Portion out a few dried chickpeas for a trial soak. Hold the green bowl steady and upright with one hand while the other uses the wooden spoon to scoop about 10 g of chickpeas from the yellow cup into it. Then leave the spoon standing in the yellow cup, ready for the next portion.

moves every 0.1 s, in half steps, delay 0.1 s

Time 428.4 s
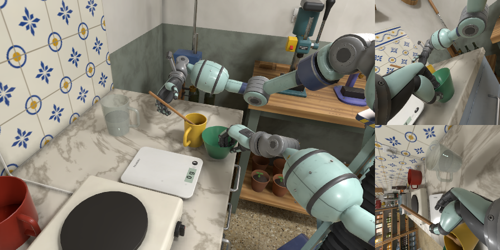C534 R490605437524494403432570479040t515519625i521574625m504574625r488575622e576603466 L542627406477591534552541425000t515463624i521449626m504449626r488442621e601590298

hold
hold
hold
hold
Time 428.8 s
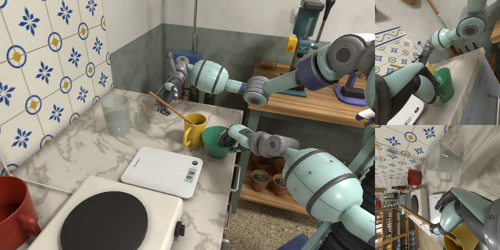C534 R490605437524494403432570479040t515519625i521574625m504574625r488575622e576603466 L542627406477591534552541425000t515463624i521449626m504449626r488442621e601590298

hold
hold
hold
hold
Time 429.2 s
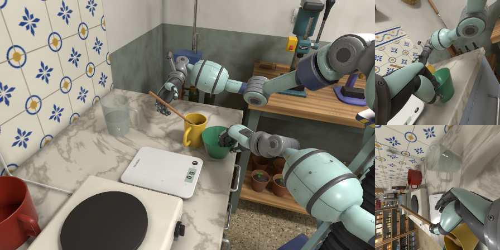C534 R490605437524494403432570479040t515519625i521574625m504574625r488575622e576603466 L542627406477591534552541425000t515463624i521449626m504449626r488442621e601590298

hold
hold
hold
hold
